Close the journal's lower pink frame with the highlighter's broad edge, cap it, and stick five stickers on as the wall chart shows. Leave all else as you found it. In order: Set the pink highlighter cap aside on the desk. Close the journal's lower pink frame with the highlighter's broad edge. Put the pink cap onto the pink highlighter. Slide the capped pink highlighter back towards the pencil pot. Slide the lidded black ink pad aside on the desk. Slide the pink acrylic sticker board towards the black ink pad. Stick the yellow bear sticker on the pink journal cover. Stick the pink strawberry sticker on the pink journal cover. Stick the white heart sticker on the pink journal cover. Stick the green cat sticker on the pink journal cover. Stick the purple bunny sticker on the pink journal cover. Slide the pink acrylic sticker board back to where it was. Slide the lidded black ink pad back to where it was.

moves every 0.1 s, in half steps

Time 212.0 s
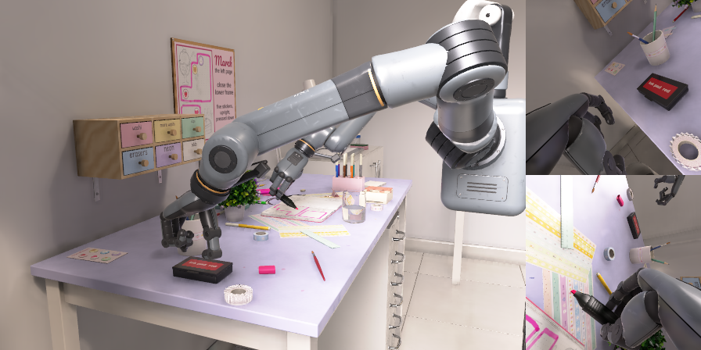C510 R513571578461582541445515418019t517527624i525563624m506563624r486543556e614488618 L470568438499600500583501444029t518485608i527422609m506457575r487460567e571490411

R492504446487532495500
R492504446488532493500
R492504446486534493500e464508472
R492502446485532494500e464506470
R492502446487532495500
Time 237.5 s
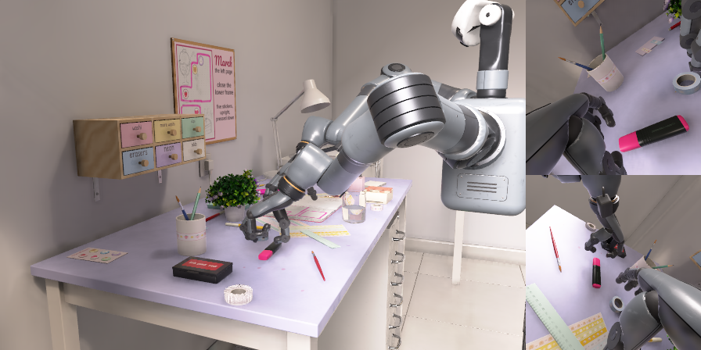C510 R523571549499600499422498437096t517472614i531620615m506621616r481620612e607489613 L502585499500600500600500491022t517480608i526427609m506457575r487460567e553506415

R537478569501532498500e561464527
R534480564501528498500e557474525
R528484553501524498500e547486522
R520490537501518498500
R511496521501510498500
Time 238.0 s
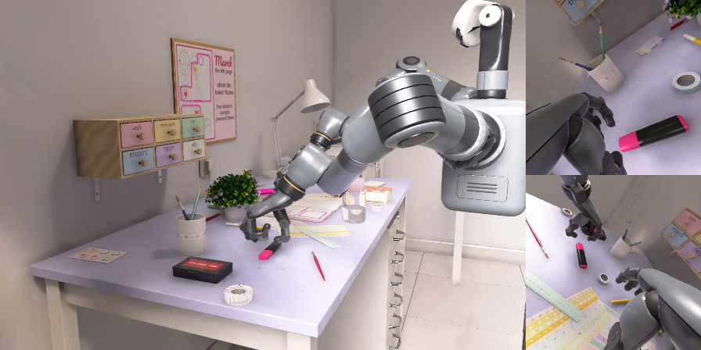C510 R531567563499600499410499456096t517472614i531620615m506621616r481620612e621483620 L502584499500600500600500491022t517480608i526427609m506457575r487460567e554507415

R504498508
hold
hold
L500512506
L498526510501502498500
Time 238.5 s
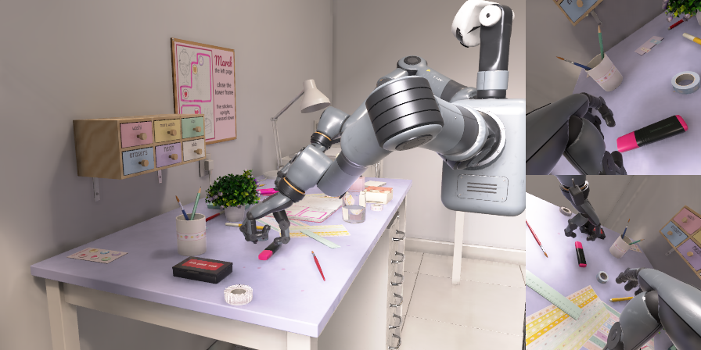C510 R531566564500600500410500457096t517472614i531620615m506621616r481620612e622483621 L502586500500600500600500490022t517480608i526427609m506457575r487460567e553508415

L496538511501504498500
L496542511502504501500
L499532508
L500520504
hold
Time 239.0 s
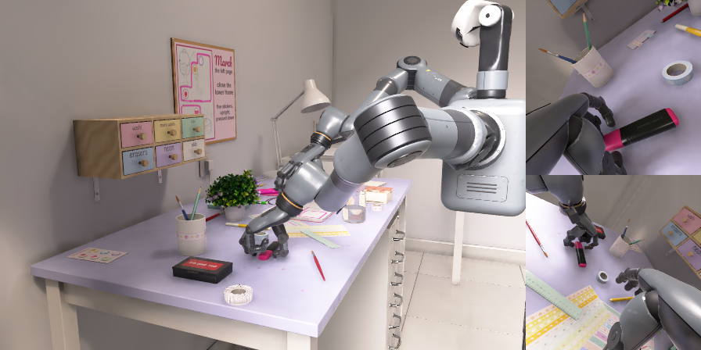C510 R531566564500600500410500457096t517472614i531620615m506621616r481620612e622483621 L501594502500600500599500488022t517480608i526427609m506457575r487460567e549514417

hold
hold
Lt500495500i499505500
hold
Li499505500
Li499505500
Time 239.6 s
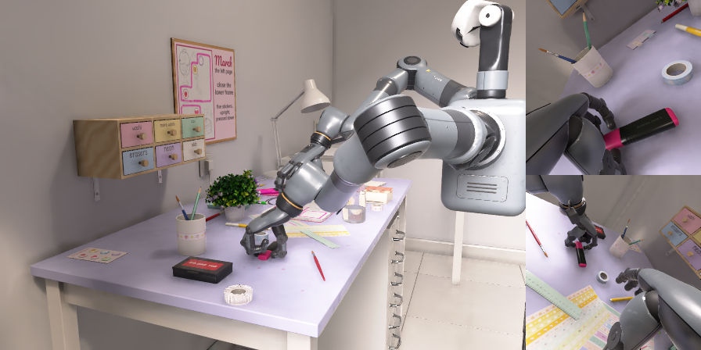C510 R531567564500600500410500457096t517472614i531620615m506621616r481620612e622483621 L501594502500600500599500488015t517476608i526432609m506457575r487460567e549514417

Lt500499500i499505500
Lt500498500i499505500
Lt500497500i499505500
Lt500500499i500501499
Lt501497498i500503498m500500499r500500498
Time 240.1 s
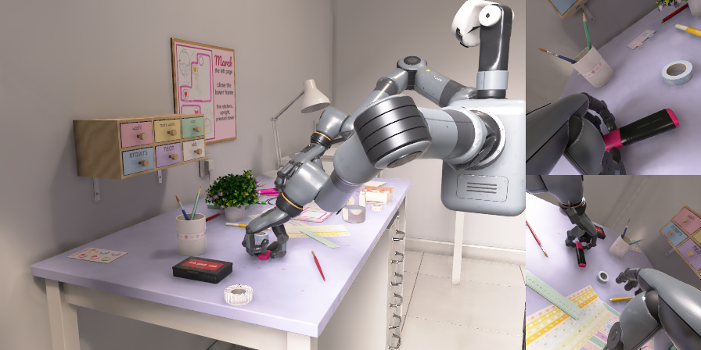C510 R531567564500600500410500457096t517472614i531620615m506621616r481620612e622483621 L501594502500600500599500488012t517475608i525437609m506457575r487460567e549514417

Lt501494497i499506496m500500497r500500497
L501500498t501493498r500500497
L500500496t501493498i499508497m500500497r500500497
L497498490m500500497r500500497
L495498485m500500497r500500497
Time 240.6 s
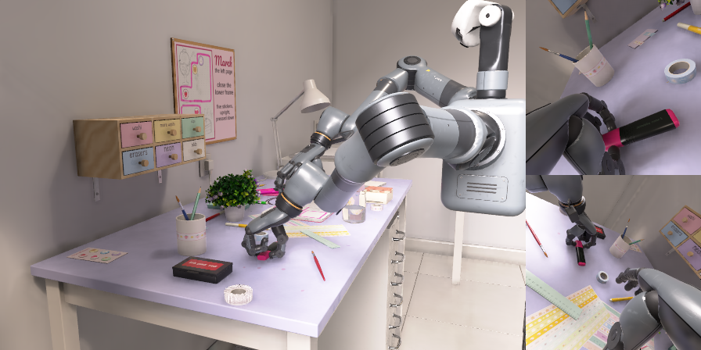C510 R531567564500600500410500457096t517472614i531620615m506621616r481620612e622483621 L500594501500600501599500488009t517472607i525438609m506456570r487460562e550513416

L495498485m500500497r500500497
L494500487
L496500492m500500497r500499497
hold
Lm500500497
